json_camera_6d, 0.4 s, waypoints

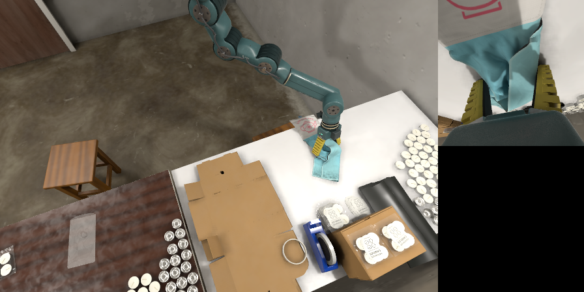R 472 13 1047, 19 72 67, 89 -42 19, 87. Base. Camera 1703, -3 -47 -88
{"arm": {"position": [0.472, 0.013, 1.047], "rotation": [-0.415, -0.561, 0.717, 0.889, -0.417, 0.188], "gripper": 0.087}, "base": [0.000, 0.000, 0.000]}

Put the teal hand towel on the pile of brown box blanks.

{"arm": {"position": [0.471, 0.012, 1.046], "rotation": [-0.415, -0.561, 0.717, 0.889, -0.417, 0.188], "gripper": 0.072}, "base": [0.000, 0.000, 0.000]}
